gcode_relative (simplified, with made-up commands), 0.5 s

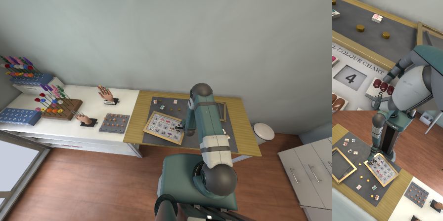R 484 103 35, 9 33 -94, 97 -25 0, 18, tips 15 24 125, 16 69 125, 6 45 62. Base. Camera 11 181 967, 56 6 -83, 11 -99 0

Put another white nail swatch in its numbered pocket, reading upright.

G91 G1 X0.0 Y0.0 Z0.0 A0.0 B0.0 C0.0 S22.5
M100 (thumb) -0.3 -12.0 1.3
M100 (index) -1.1 11.3 1.0
